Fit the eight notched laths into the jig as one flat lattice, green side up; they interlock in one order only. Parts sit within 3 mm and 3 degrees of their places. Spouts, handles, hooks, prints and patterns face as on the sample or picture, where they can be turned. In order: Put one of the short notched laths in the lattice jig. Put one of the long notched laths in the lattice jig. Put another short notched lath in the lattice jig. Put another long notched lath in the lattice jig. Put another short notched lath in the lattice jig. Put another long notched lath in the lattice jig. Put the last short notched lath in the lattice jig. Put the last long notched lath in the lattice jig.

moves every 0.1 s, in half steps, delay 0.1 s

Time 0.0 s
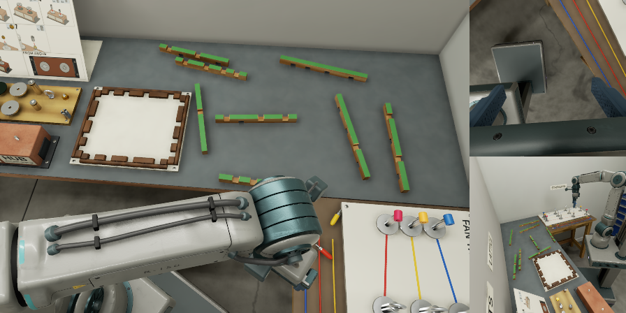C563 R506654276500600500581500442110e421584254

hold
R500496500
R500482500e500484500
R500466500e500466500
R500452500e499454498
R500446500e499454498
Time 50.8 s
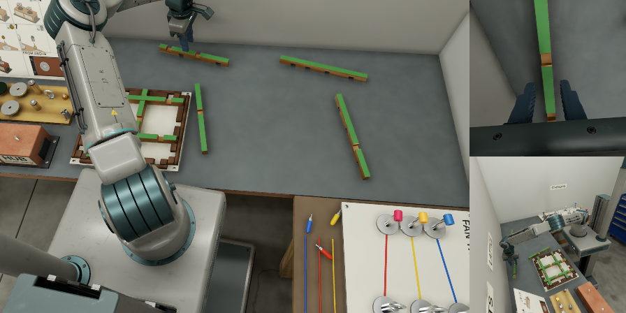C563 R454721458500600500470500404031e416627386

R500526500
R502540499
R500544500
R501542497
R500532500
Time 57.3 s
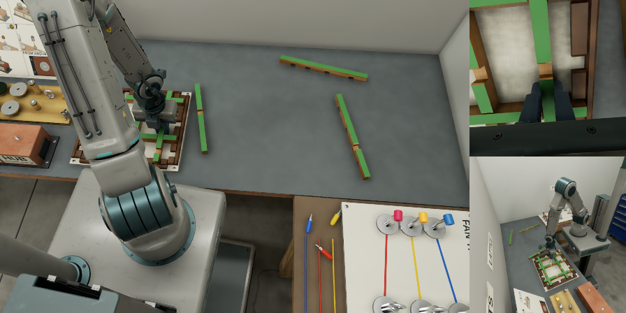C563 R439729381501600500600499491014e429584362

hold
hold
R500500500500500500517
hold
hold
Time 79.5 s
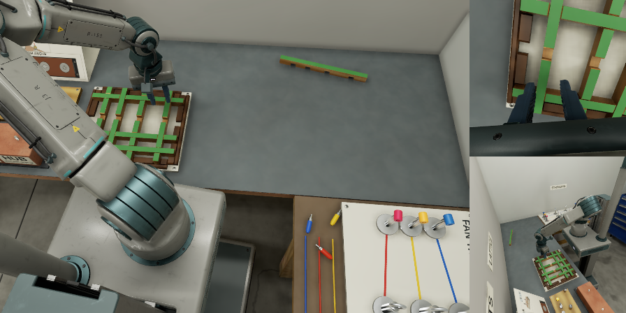C563 R442714400503600494402501479031e392601355

R629500548491462495500e571528580
R631500549492462497500e575532576
R631500549493464494500
R629498550493464494500
R629498550493462494500
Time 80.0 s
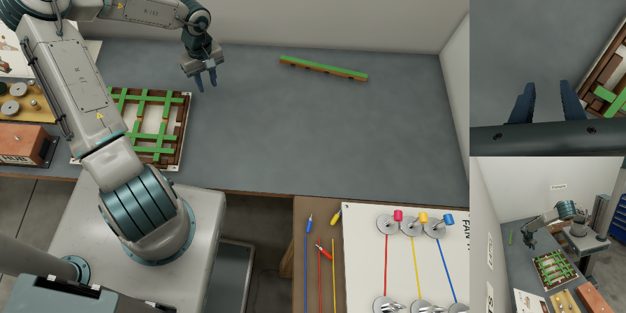C563 R475714412509599488414502449031e411608375

R631498549495462493500
R631500549495464493500
R629500550495464493500e589542542
R630498552495464493500e591544536
R630498552495462493500e594544528
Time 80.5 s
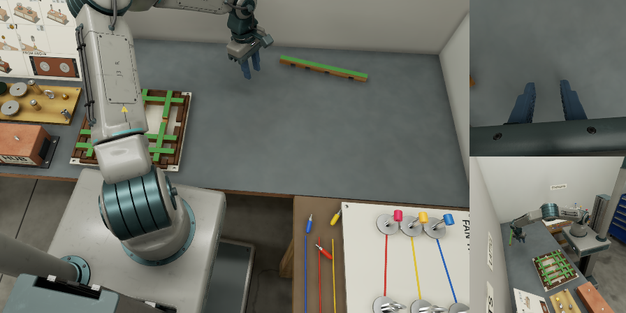C563 R508714425518597486435501424031e434617387

R630498552496462491500
R629502550496464491500
R620504549497470493500
R609510544498476495500
R589516537500484496500
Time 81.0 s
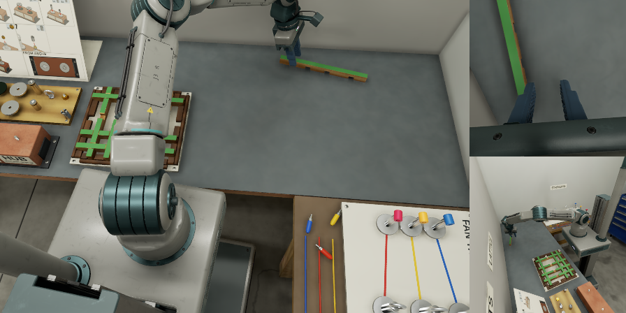C563 R541715437528595488462500408031e459629393

R567522527501490497500
R539524518
R519522509
hold
hold
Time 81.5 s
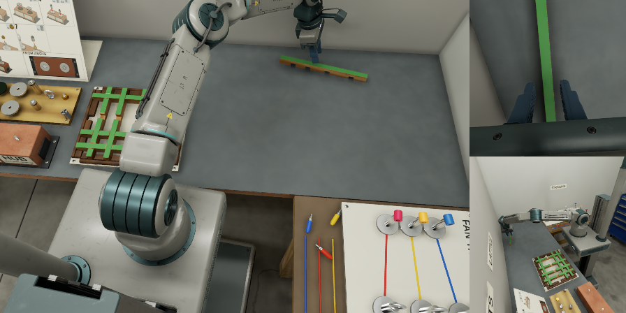C563 R556720443530595490470500405031e475640392

R498500501
hold
hold
R503512497
R507526495498498501500
R511542495
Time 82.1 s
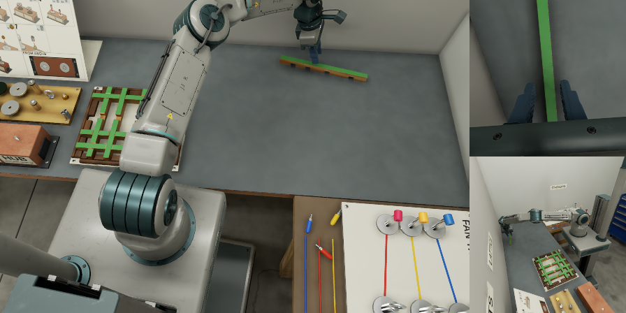C563 R556721444530595491470500405031e475641393

R514546496
R514540496
R509530496
R504516500
R502508499
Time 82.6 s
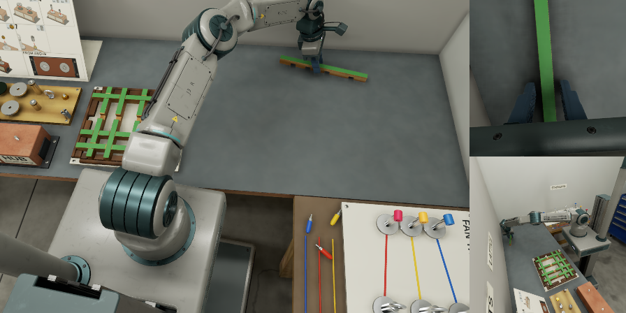C563 R559731442530595490470499404031e479647392

hold
hold
hold
R500498500500500500469
hold
hold
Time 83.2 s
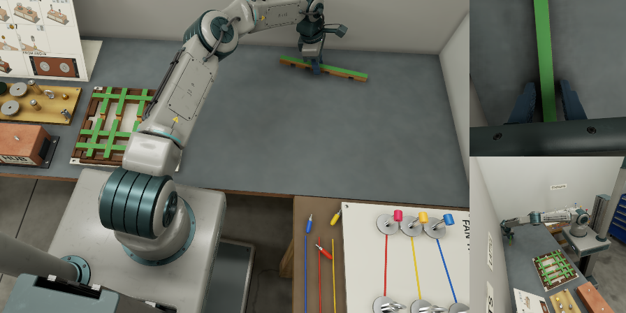C563 R559732442530595490470499404026e480648392

hold
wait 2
R500494500
R500484500
R497464499
R491442495e479462503
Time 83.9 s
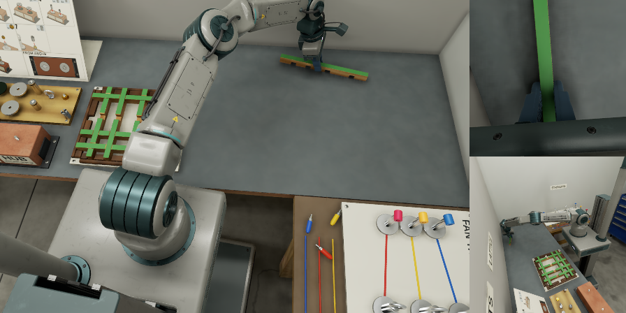C563 R559730442530595490470499404014e480647392

R466432489e450438505
R429438477e411422507
R397456465500498500500e385414503
R379474460500496500500e376424496
R376488457498494501500
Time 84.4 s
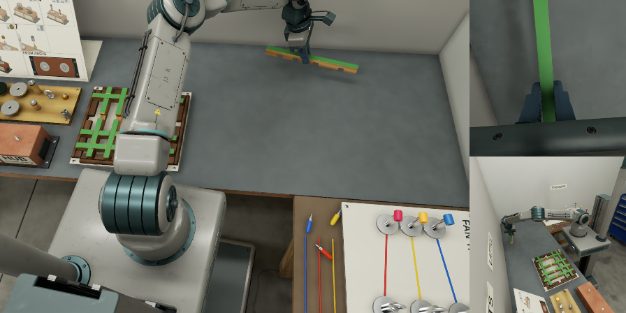C563 R544716437530595491471500404014e464631393

R373498456498494501500
R372500454498494501500
R370500455500494500500
R373500456500494500500
R374500457500494500500
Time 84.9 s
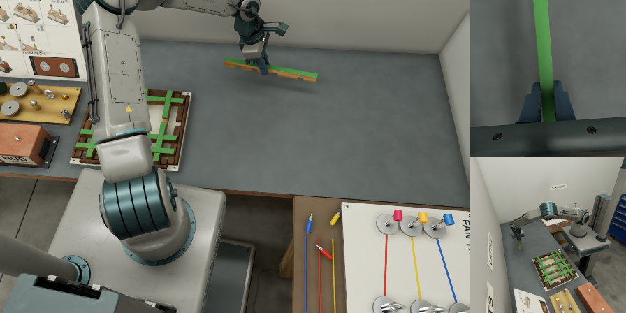C563 R512715426531595493477500403014e435615387

R374500457498494501500e402470452
R373500456498496501500
R373500456498496501500
R373500456500494500500
R375500455500494500500
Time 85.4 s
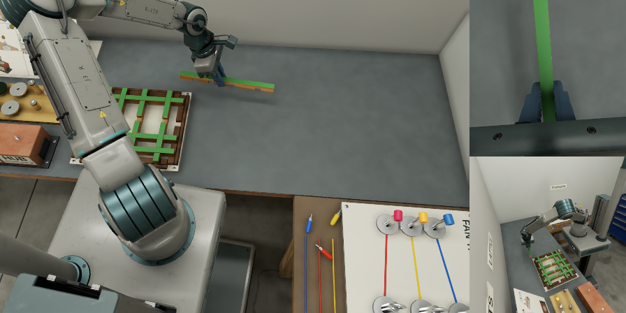C563 R480715415531595494481500402014e411606374

R376500457500494500500
R374500457498494501500
R373500456498494501500e424494418
R372500454498494501500e427498414
R373500456500494500500e432502412
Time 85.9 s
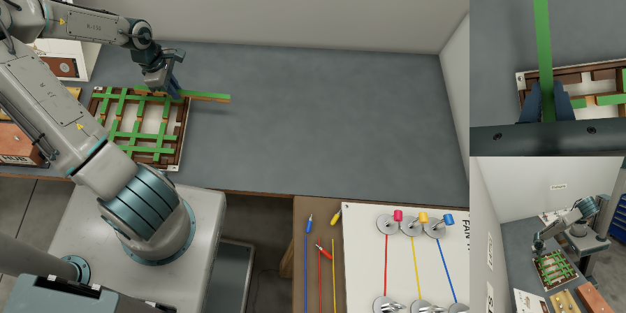C563 R448715403531595496487500401014e391602354

R380502457500494500500
R388508460
R404512466
R422518473500498500500
R448522481
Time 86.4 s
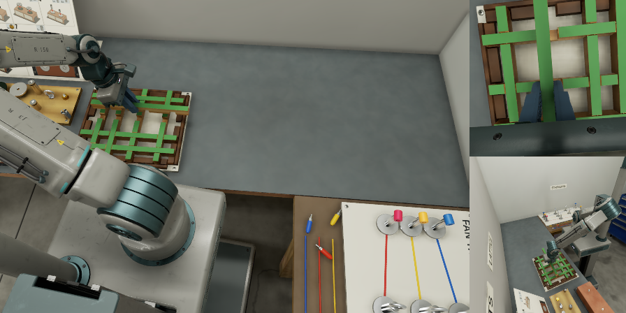C563 R420716394532595497490500400014e377604334

R471522489
R488516497
hold
hold
hold
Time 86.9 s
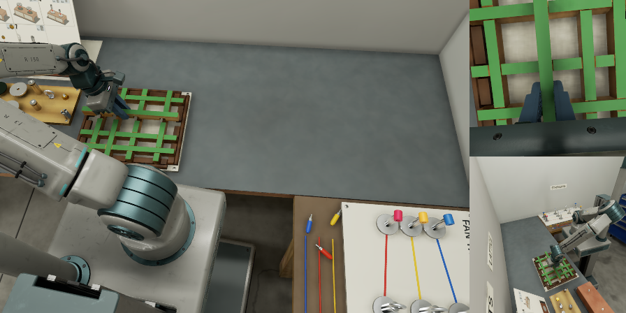C563 R414720392532595497491500400014e373607331

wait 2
R500504500498500501500
R499508498498498501500
R500510500
R500510500
R500512500
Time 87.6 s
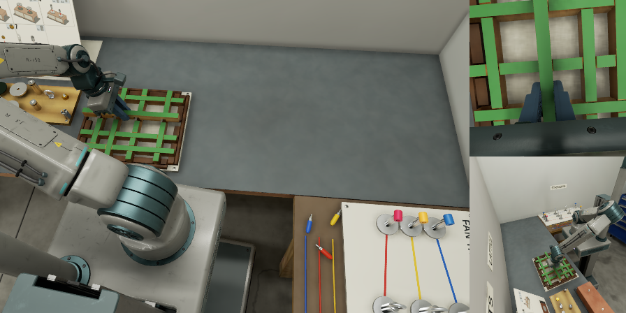C563 R414722392532595497492499400014e373607332

R502512499
R502512499
R500512500
R500512500
R500512500
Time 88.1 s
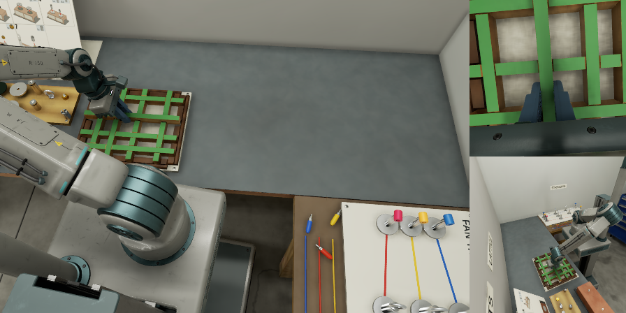C563 R414725392532595497492499400014e373609333

R500512500
R500512500
R500510500
hold
hold
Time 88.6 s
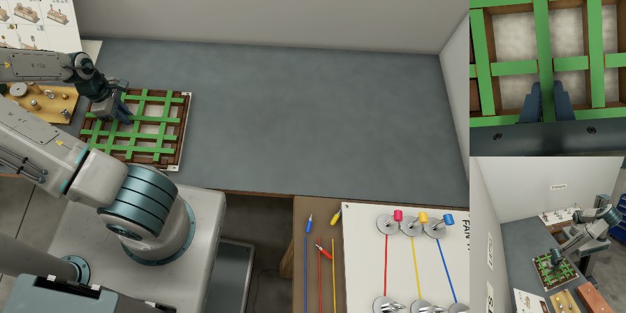C563 R414728392532595497492499400014e372611335

hold
R502500499498500501517
hold
R500500500
hold
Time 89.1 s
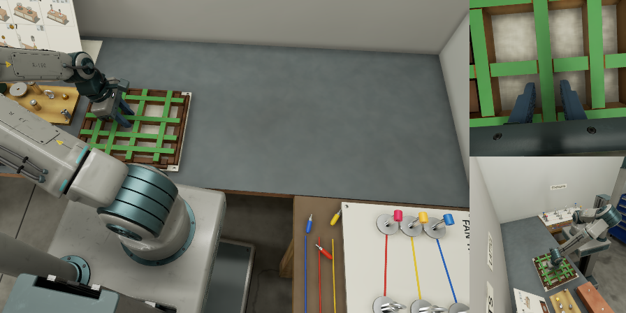C563 R414728392531595496492499400031e373611335

R500496500
R500488500
R502476499
R502458499e503478477
R502442499
R500426500
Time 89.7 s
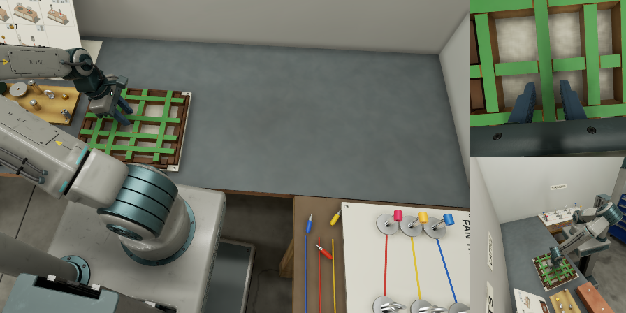C563 R414724392531595496492499400031e373608333

R500418500
R502414499
R502420499
R500438500
R501458502
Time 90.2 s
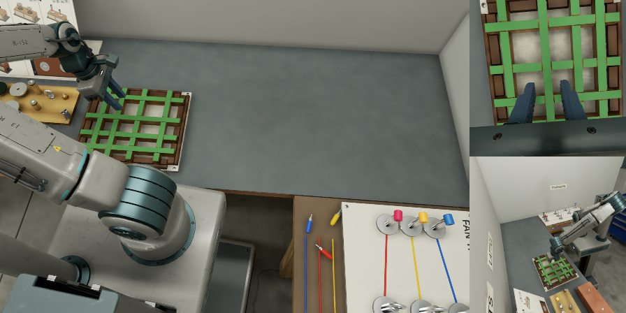C563 R414704391531595496492499400031e378597324

R500480500
hold
hold
hold
hold
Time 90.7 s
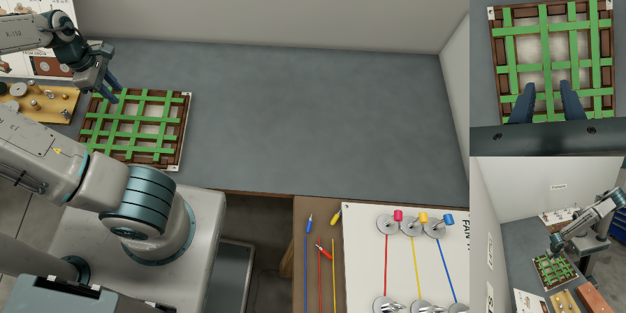C563 R414698391531595496492499400031e379594322

hold
hold
hold
hold
hold
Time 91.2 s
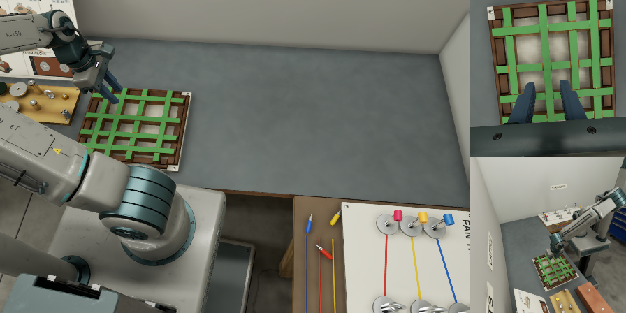C563 R414698391531595496492499400031e379594322

done
